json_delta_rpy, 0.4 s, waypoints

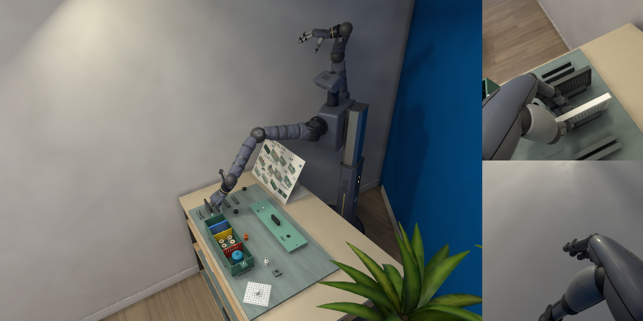R 222 9 825, 68 7 -73, 59 54 60, 96, tips 15 -12 123, 21 106 124, 4 106 125, -13 107 122, -28 104 102. L 411 760 72, 24 -30 -92, -46 -87 16, 5, tips 16 -36 124, 24 -55 126, 6 -56 125, -10 -40 63, -21 -39 57. Base. Camera -627 1666 1219, 56 -63 -53, -78 -62 -10

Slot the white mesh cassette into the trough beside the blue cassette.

{"right": {"position": {"x": -0.1, "y": -1.1, "z": 0.2}, "rotation": {"roll": -0.3, "pitch": 0.4, "yaw": -0.2}}, "left": {"position": {"x": 0.1, "y": -1.1, "z": 17.8}, "rotation": {"roll": 0.2, "pitch": -0.3, "yaw": -0.2}, "grip": 0.00, "thumb": {"thumb_x": 2.9, "thumb_y": -28.1, "thumb_z": -12.4}, "index": {"index_x": -4.0, "index_y": 15.0, "index_z": -6.0}, "middle": {"middle_x": -1.0, "middle_y": 13.0, "middle_z": -6.0}, "ring": {"ring_x": 0.1, "ring_y": 0.1, "ring_z": -4.6}, "little": {"little_x": 0.4, "little_y": 0.0, "little_z": -3.4}}, "base": {"forward": -0.1, "left": 0.0, "turn_left": 0.0}}
